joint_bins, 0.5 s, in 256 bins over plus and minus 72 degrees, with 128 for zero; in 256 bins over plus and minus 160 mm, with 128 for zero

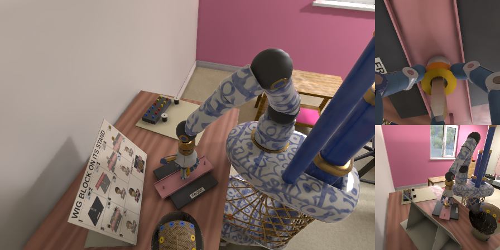R joints -79 36 -34 122 38 32 84, 304 299 62, 0 0 -100, 41 -91 0, 33, tips 0 -23 146, 22 13 146, -21 13 146. Torso joints 516. Base. Camera 51 697 823, 37 -59 -71, -84 -55 2

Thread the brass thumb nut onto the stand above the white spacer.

110 140 104 127 152 142 217 33 128 128 128 128 128 128 128 128 128 128 128 128 128
